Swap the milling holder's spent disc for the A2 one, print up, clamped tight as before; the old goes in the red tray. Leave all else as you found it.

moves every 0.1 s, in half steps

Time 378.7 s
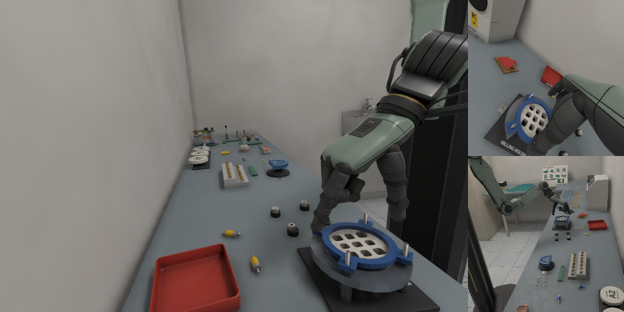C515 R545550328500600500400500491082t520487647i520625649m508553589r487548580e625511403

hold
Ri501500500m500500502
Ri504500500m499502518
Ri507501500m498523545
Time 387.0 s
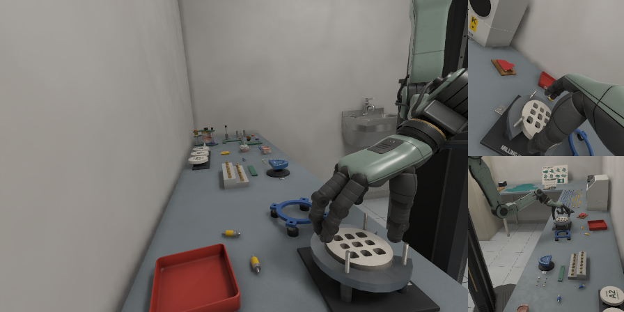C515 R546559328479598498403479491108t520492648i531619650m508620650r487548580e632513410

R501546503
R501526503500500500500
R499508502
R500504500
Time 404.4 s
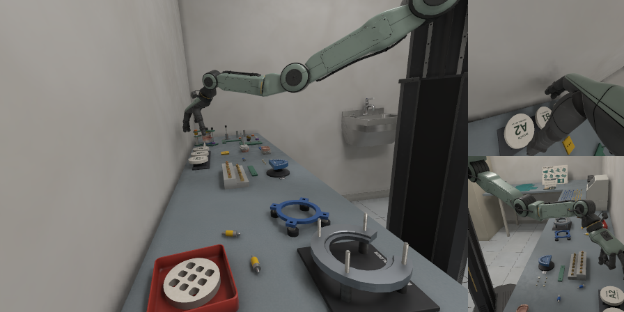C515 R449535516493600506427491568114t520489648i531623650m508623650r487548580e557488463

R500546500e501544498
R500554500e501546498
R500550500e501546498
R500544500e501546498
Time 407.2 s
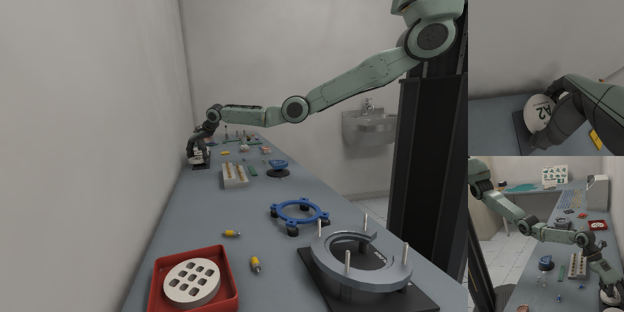C515 R449569515493600506427491568093t520500649i531612650m508612650r487548580e558515462

Rt500505500i499499500m500499500
Rt500517501i499496501m500497500r500500497
R501500498t501527500i499492501m500493500r500500496
Rt501526500i499489501m500489499
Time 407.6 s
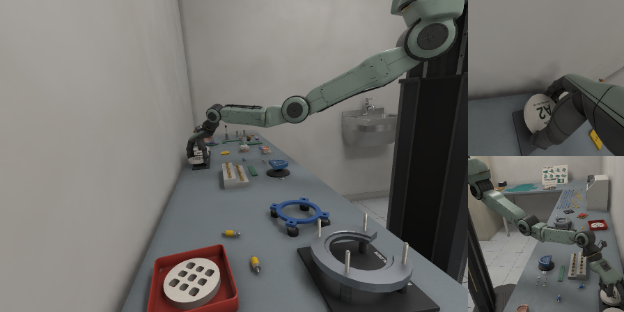C515 R449569515493600506427491568091t520502649i531613650m508613650r487548576e558515462

Ri499487501m500488499r500500496
Rm500487499
Rr500500497
Rr500501497
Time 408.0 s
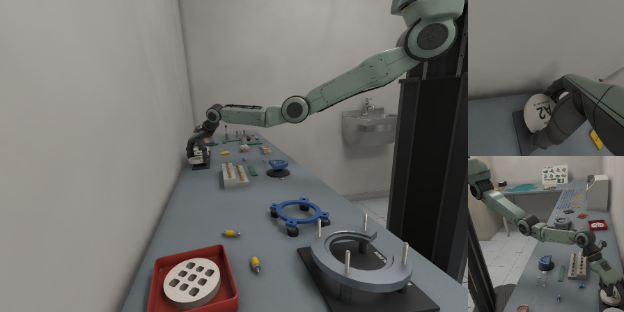C515 R449569515494600506427491568091t520502649i531612650m508613650r487548573e558515462

hold
Rr500501497
R500494500
R500484500r500501497e501486498
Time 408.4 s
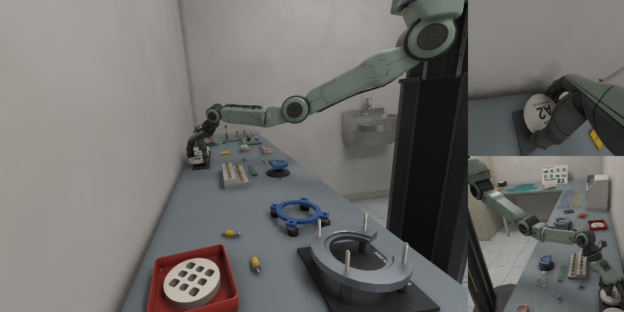C515 R449568515494600506427491568091t520502649i531612650m508612650r487550569e558515462

R500472500e501474498
R500462500e500464500
R501454498r500502499e500462500
R500444500e500460500
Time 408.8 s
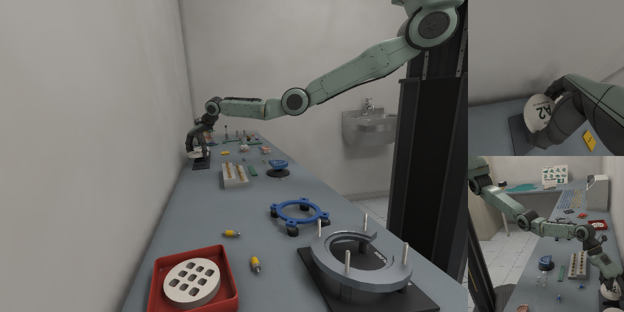C515 R449559515493600506427491568091t520502649i531612650m508612650r487551567e558508462

R500450500e500462500
R500460500e500464500
R501466498e501466498
R501462498e501466498
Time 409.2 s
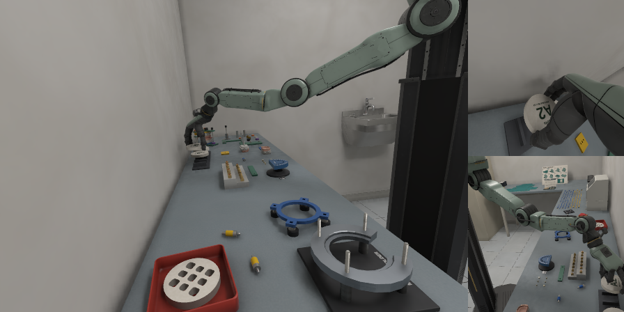C515 R449551515493600506427491568091t520502649i531612650m508612650r487552567e557500462

R501460498e501464498
R502462501e500464500
R502462501e500464500
R500462500e500464500
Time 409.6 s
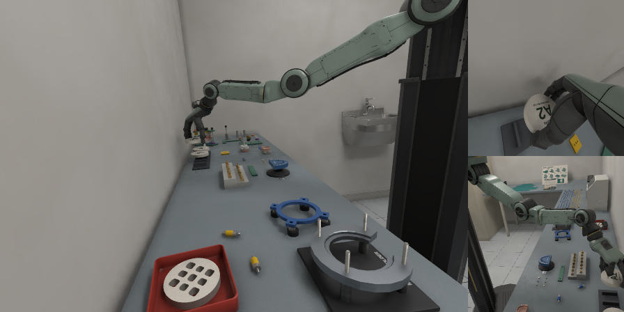C515 R449542515493600506427491568091t520502649i531612650m508612650r487552567e558492462

R501464498e501466498
R501462498e501464498
R501460498e500462500
R500460500e500462500
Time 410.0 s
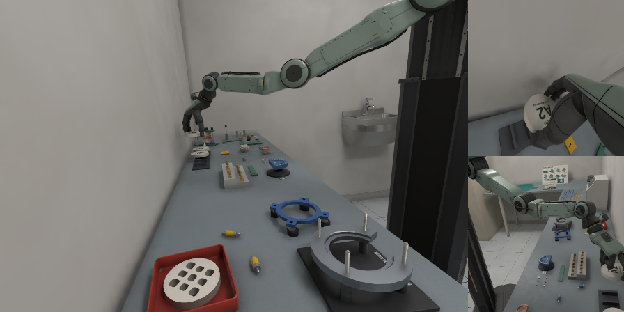C515 R449535515493600506427491568091t520502649i531612650m508612650r487552567e558483462

R502462501e500464500
R502462501e500464500
R501462498e501464498
R501460498e501462498
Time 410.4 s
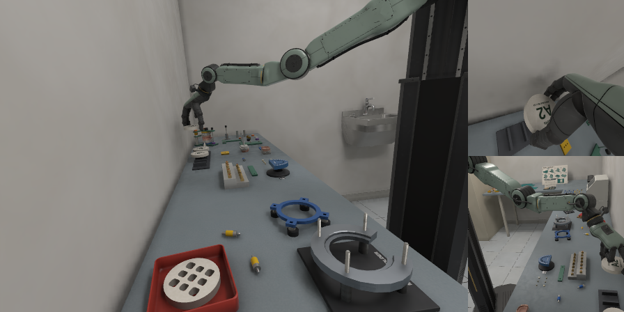C515 R449527515493600506427491568091t520502649i531612650m508612650r487552567e558475462

R501456498e500460500
R500456500e500460500
R500462500e500464500
R500466500e500466500
